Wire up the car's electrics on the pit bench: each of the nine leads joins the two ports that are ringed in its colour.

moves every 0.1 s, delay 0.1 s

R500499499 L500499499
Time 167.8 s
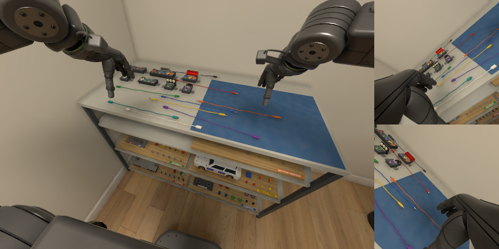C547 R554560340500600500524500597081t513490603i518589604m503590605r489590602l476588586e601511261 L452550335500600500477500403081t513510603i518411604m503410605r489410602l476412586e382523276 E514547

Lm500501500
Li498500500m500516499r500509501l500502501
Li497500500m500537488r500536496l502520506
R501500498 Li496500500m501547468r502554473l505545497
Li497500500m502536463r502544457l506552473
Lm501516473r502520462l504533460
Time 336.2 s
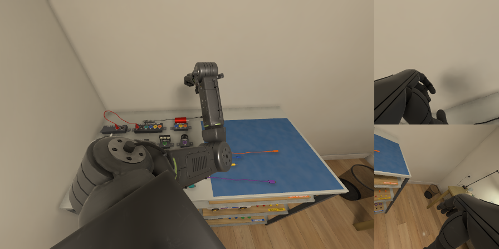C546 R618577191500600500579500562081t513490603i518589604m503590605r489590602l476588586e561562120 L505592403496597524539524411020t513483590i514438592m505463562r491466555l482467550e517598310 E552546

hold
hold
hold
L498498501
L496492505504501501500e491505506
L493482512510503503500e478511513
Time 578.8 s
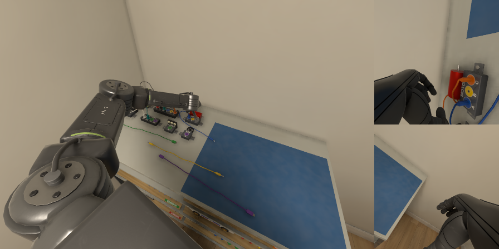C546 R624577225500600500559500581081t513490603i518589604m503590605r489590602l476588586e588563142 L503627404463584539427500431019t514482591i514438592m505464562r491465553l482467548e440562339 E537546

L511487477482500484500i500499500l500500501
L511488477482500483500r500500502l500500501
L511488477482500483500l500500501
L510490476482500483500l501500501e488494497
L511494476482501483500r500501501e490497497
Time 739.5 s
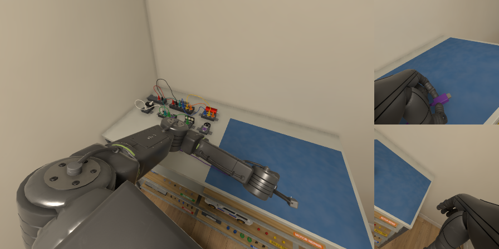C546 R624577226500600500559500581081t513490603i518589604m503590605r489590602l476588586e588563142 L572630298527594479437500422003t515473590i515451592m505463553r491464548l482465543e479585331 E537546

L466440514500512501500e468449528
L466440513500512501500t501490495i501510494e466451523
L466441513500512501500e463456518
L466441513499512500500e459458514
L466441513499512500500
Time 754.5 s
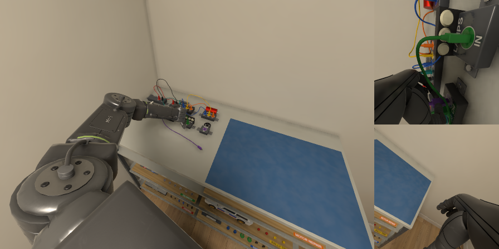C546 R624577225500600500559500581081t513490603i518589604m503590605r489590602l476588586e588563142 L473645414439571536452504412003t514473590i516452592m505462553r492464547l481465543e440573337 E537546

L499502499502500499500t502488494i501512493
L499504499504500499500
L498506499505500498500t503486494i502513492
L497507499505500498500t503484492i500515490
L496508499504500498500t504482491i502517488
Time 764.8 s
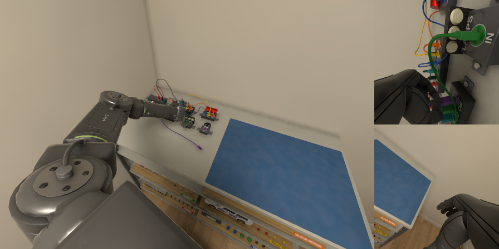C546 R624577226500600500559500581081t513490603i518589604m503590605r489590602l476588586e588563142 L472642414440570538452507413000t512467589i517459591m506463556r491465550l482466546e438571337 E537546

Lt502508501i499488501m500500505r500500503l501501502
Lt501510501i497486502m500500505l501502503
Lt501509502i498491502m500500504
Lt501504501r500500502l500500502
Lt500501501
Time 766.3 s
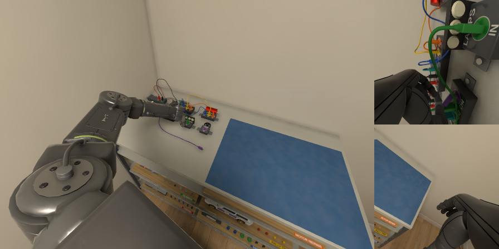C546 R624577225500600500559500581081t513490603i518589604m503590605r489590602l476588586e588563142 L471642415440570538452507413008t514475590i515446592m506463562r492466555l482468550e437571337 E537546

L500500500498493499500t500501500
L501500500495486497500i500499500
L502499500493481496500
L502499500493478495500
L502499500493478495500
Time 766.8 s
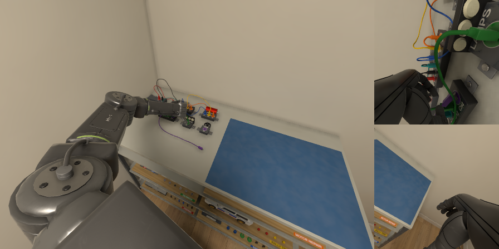C546 R624577225500600500559500581081t513490603i518589604m503590605r489590602l476588586e588563142 L471642415437575522470502405010t514476590i515445592m506463562r492466555l482468550e444572338 E537546

L501499500493478495500
L501499500492478495500
L501499500492478495500
L501499501493478496500
L500500500493479496500
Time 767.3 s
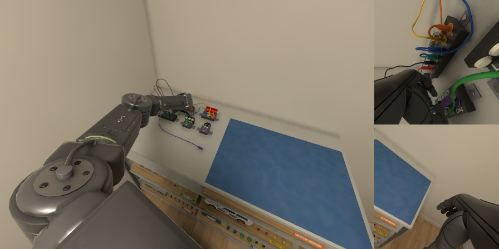C546 R624577225500600500559500581081t513490603i518589604m503590605r489590602l476588586e588563142 L472642415441580493502492400010t514476590i515445592m506463562r492466555l482468550e457575338 E537546

L500500499495485497500
hold
hold
hold
hold
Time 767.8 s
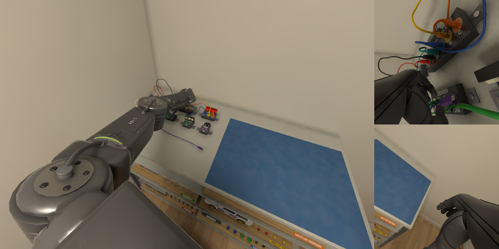C546 R624577225500600500559500581081t513490603i518589604m503590605r489590602l476588586e588563141 L472643414445581481515488402010t514476590i515445592m506463562r492466555l482468550e467576337 E537546

hold
L498500500497503496500
L497501501493506491500
L495502502490509488500
L494502502489510487500
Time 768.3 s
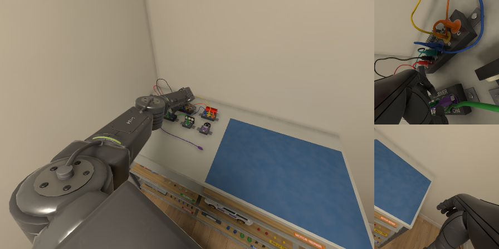C546 R624577225500600500559500581081t513490603i518589604m503590605r489590602l476588586e588563141 L472643415450584479508480402010t514476590i515445592m506463562r492466555l482468550e464575338 E537546

L494504501491508490500
L494506499494506492500
L495508498
L495508497498502498500
hold
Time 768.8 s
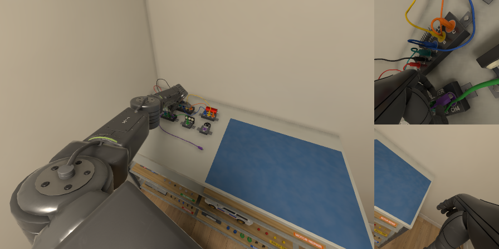C546 R624577225500600500559500581081t513490603i518589604m503590605r489590602l476588586e588563141 L470646415457587475497471404010t514476590i515445592m506463562r492466555l482468550e462576337 E537546

L498502498
hold
hold
hold
hold
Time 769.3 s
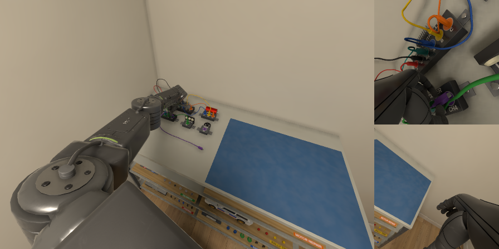C546 R624577225500600500559500581081t513490603i518589604m503590605r489590602l476588586e588563142 L470647415457587475497471404010t514476590i515445592m506463562r492466555l482468550e462576337 E537546

L498499498
hold
hold
hold
hold
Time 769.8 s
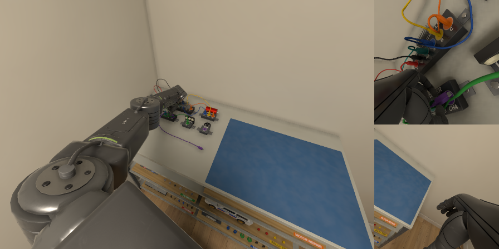C546 R624577225500600500559500581081t513490603i518589604m503590605r489590602l476588586e588563141 L470647415457587475497471404010t514476590i515445592m506463562r492466555l482468550e461576337 E537546

L500499497t500495500i500505500
L500499496
L500499496i500505500
Li500503500
Lt500501499i500503498
Lt501497498i501505497m500500497r500500498l500499498
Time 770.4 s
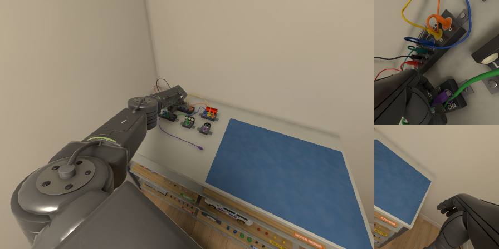C546 R624577225500600500559500581081t513490603i518589604m503590605r489590602l476588586e588563141 L470647414457587475497471404004t514473591i515449592m506463562r492466555l482468550e459576338 E537546

Lt501496498i501506497l501500498
Lr500500497l501500498
Lm500500497l501500498
Lt501495498i501505498r500500498
Lm500500497r500500498l500500498
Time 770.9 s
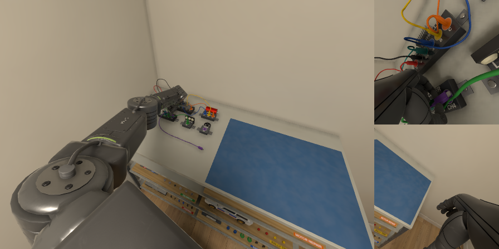C546 R624577225500600500559500581081t513490603i518589604m503590605r489590602l476588586e588563141 L470647414457587475497471404003t515473590i515452591m506463558r492466552l483467547e459576338 E537546

Lm500500497r500500498l500500498
hold
Lm500500498r500500498l500499498
hold
Lm500499498r500499498
Lt500494497i501506497l500499499
L499499500
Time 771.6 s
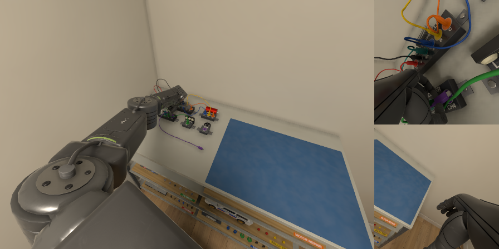C546 R624577225500600500559500581081t513490603i518589604m503590605r489590602l476588586e588563141 L470647414457587475497471404003t515473590i516452591m506462553r492466548l482466544e459576338 E537546

L500498502502502502500t500493497i501507497r500499499
L502497503506507505500
L503497503509511507500
L502497501511514509500e478495502
L502498500511515509500r499499499
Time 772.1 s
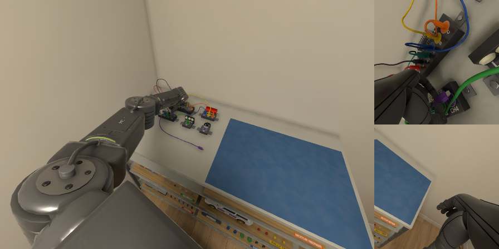C546 R624577225500600500559500581081t513490603i518589604m503590605r489590602l476588586e588563142 L471646416448585487489478403003t514473590i515452591m506462553r492465548l482465543e455576338 E537546

L502498499511515509500
L502498499511515509500
L503498498511515510500
L503498498511515510500
L503498498511515510500
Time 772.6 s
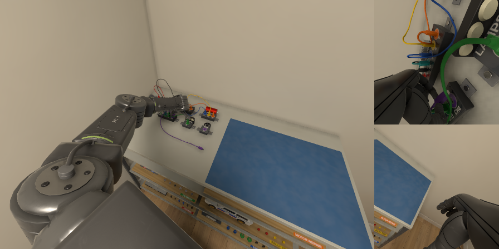C546 R624577225500600500559500581081t513490603i518589604m503590605r489590602l476588586e588563142 L472645416437576513470491405003t514473590i515452591m506462553r491464547l482465543e448574338 E537546

L502498498511515509500
L502499498511515509500
L501499497509512508500
L499500495506507505500
L497500494503503502500
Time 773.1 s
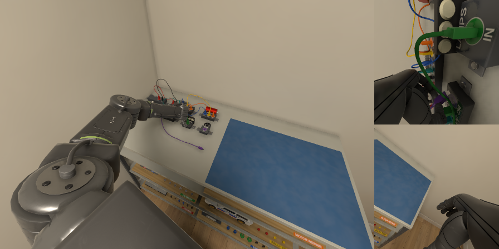C546 R624577225500600500559500581081t513490603i518589604m503590605r489590602l476588586e588563142 L472644416433564537452500412003t514473590i515452591m506462553r491464547l482465543e443575337 E537546

L494500493
L493500495
L492500499
L493500501
hold
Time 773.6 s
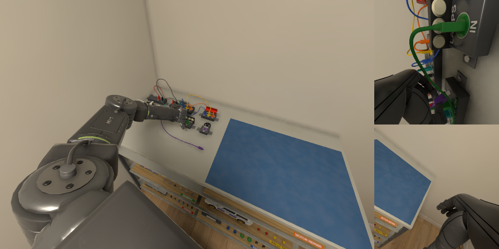C546 R624577225500600500559500581081t513490603i518589604m503590605r489590602l476588586e588563142 L470644415433564537452500412003t514473590i515452591m506462553r491464547l482465543e441574336 E537546

hold
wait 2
L498500500501500499500t501494498
L496500500502500499500t501495498i501506497
L495501502
L496501503i501505497
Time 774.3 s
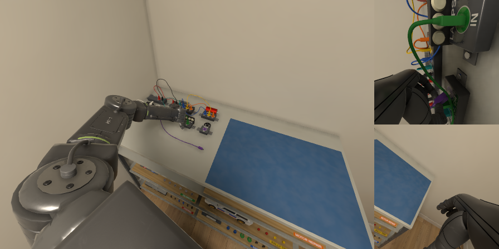C546 R624577225500600500559500581081t513490603i518589604m503590605r489590602l476588586e588563142 L469645415433564538452502412003t514473590i515452591m506462553r491464547l482465543e440575336 E537546

L498502502
L500502500
L501501498t501495499
L502501498
L503500497
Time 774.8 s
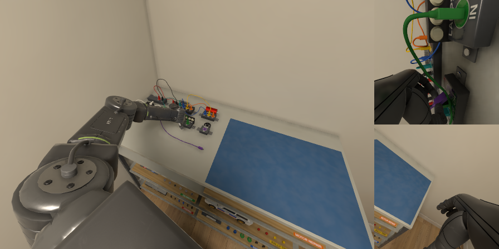C546 R624577226500600500559500581081t513490603i518589604m503590605r489590602l476588586e588563142 L469645416433564538452502412004t514473590i515452591m506462553r491464547l482465543e440575336 E537546

L505499496
L506498496e504497502
L506498496
L507499496
L506500496
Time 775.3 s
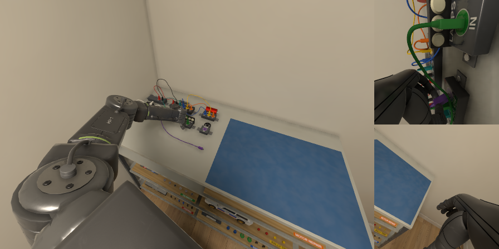C546 R624577226500600500559500581081t513490603i518589604m503590605r489590602l476588586e588563142 L471645415433564538452502412004t514473591i515452591m506462553r491464547l482465543e441574337 E537546

L504500496
hold
hold
hold
L499499499t502493497i501506497m500500501r500500501
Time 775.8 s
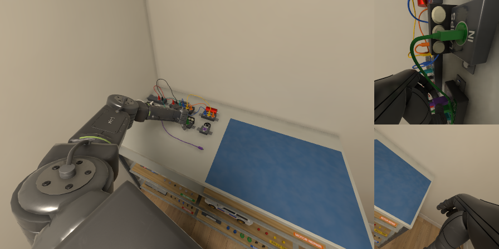C546 R624577226500600500559500581081t513490603i518589604m503590605r489590602l476588586e588563142 L472645414433564538452502412004t514473591i515452591m506462553r491464547l482465543e442574337 E537546

L500498499t502488494i502510494l500500501
L501498501t503484492i503514492
L503498503i503514491
L506499504t502484491m500500499r500500499l500500499
L507499503
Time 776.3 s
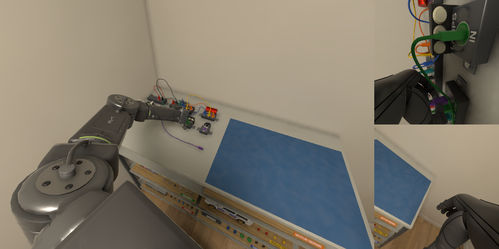C546 R624577225500600500559500581081t513490603i518589604m503590605r489590602l476588586e588563142 L473644415433564538452502412003t515473591i515452591m506462554r491464548l482465544e443574337 E537546

L506500501
hold
L499499497
L497499494
L496499494
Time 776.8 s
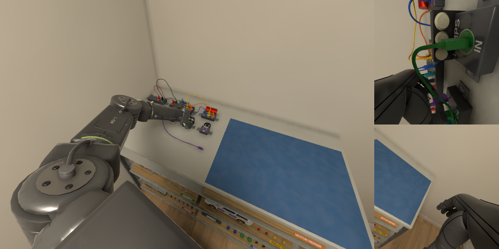C546 R624577225500600500559500581081t513490603i518589604m503590605r489590602l476588586e588563142 L475644415433564538452502412003t515473591i516452591m506462553r491464547l481465543e443575337 E537546

L496500495
L495500497
L495500499
L495499501
L496499501
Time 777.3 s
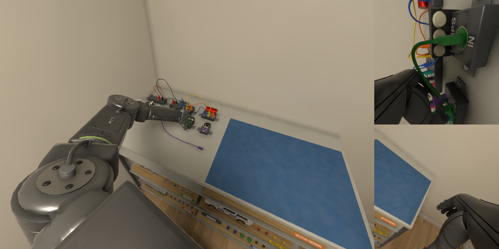C546 R624577225500600500559500581081t513490603i518589604m503590605r489590602l476588586e588563142 L473644414433564538452502412003t515473591i516452591m506462553r491464547l481465543e442574337 E537546

hold
hold
hold
L498500500
L496500501
L495500501
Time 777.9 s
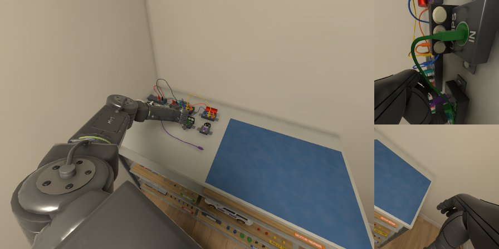C546 R624577225500600500559500581081t513490603i518589604m503590605r489590602l476588586e588563142 L472644414433564538452502412003t515473591i516452591m506462553r491464547l481465543e441574337 E537546

L495499501
hold
hold
hold
hold
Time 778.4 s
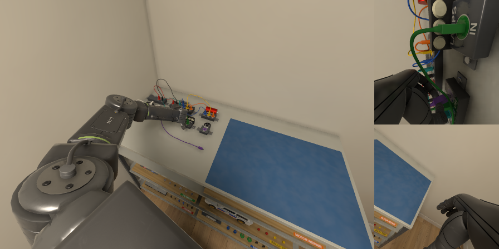C546 R624577225500600500559500581081t513490603i518589604m503590605r489590602l476588586e588563142 L471644415433564538452502412003t515473591i516452591m506462553r491464547l481465543e441574337 E537546

hold
hold
L500500500
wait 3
L499501500t501487493i503513492r500499500
L498501501t500488494i502511493
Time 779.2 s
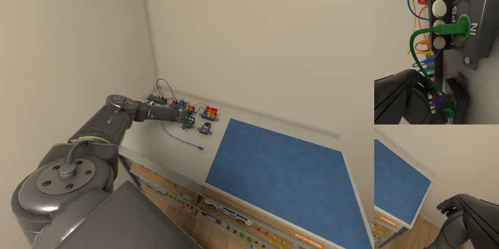C546 R624577226500600500559500581081t513490603i518589604m503590605r489590602l476588586e588563142 L471644415433564538452502412003t515473591i515452591m506462553r491464547l481465543e441574337 E537546

L498502501t500489495i502510494
Lt500490496i502509495
Lt501491496
L500501499t501492496i500508495
L502501498
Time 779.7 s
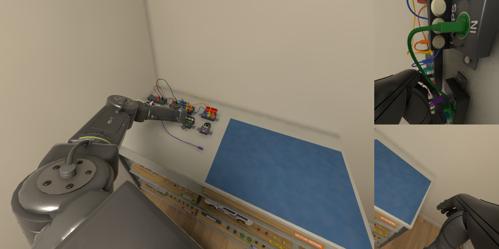C546 R624577226500600500559500581081t513490603i518589604m503590605r489590602l476588586e588563142 L471645415433564538452502412003t514473591i517452592m506462553r491464547l481465543e441575337 E537546

L503501497i500508496
L505500496
L505500496
L505501496t502492497
L504501497
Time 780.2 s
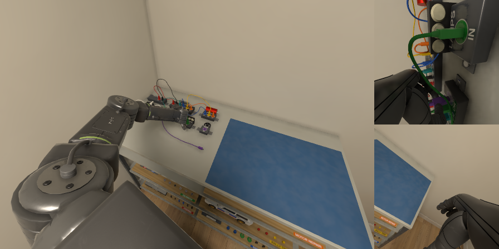C546 R624577226500600500559500581081t513490603i518589604m503590605r489590602l476588586e588563142 L473645414433564538452502412004t513473591i515452592m506462553r491464547l481465543e442575337 E537546

L503501498i501507496
hold
hold
hold
L498500500
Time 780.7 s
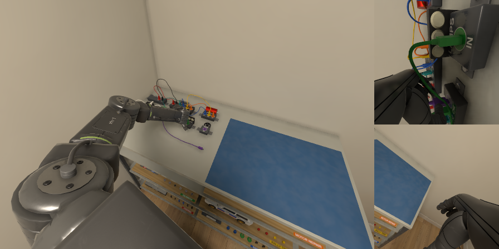C546 R624577226500600500559500581081t513490603i518589604m503590605r489590602l476588586e588563142 L474645414433564538452502412004t513473591i515452592m506462553r491464547l481465543e443575337 E537546

hold
L497500500
L497500500
L497500500
hold
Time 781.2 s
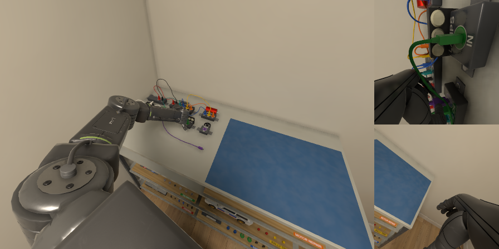C546 R624577226500600500559500581081t513490603i518589604m503590605r489590602l476588586e588563142 L473645414433564538452502412004t514473591i515452592m506462553r491464547l481465543e442575337 E537546

hold
hold
Lt503485492i503513492m500500501r500501501l501500501
Lt504476485i505521484
Lt505472479i506524478
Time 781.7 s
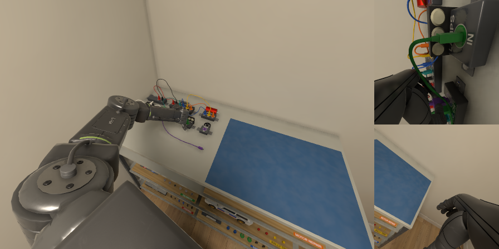C546 R624577226500600500559500581081t513490603i518589604m503590605r489590602l476588586e588563142 L473645414433564538452502412003t514473591i515452592m506462554r491465548l482465543e442575337 E537546

Lr500500499
Lt505472479i506525478m500500499r500499499l500500499
hold
Lt505472478
hold
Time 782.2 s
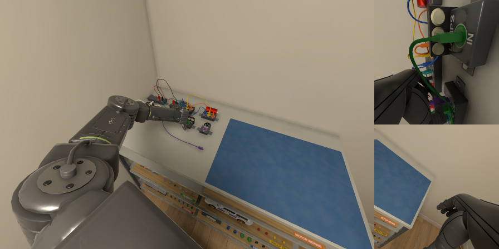C546 R624577226500600500559500581081t513490603i518589604m503590605r489590602l476588586e588563142 L473645414433564538452502412003t514472591i516451592m506462553r492464547l482465543e442575337 E537546

L499502501t505472478i506526477
hold
L499503500
L498504500
hold
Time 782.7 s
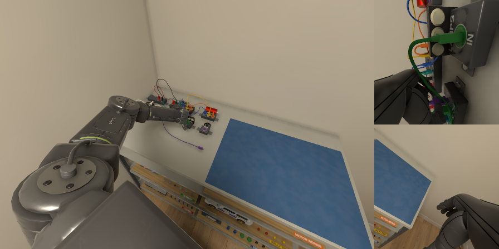C546 R624578226500600500559500581081t513490603i518589604m503590605r489590602l476588586e588563142 L473645415433564538452502412003t513472591i516451592m506462553r492464547l482465543e442575337 E537546

hold
hold
Lt506471476i507528474
Lt507470475
L497504499i507529473
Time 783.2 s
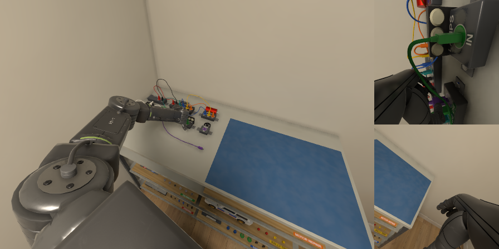C546 R624578226500600500559500581081t513490603i518589604m503590605r489590602l476588586e588563142 L473645415433564538452502412002t512471590i515450592m506462553r492464547l482465543e442575337 E537546

L497505499
L496506499
hold
hold
L498505500t508474478i508532472
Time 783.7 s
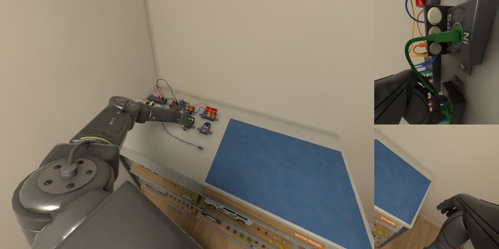C546 R624578226500600500559500581081t513490603i518589604m503590605r489590602l476588586e588563142 L473646415433564538452502412000t512468589i515448593m506462553r492464547l482465543e442576337 E537546

hold
hold
hold
hold
hold
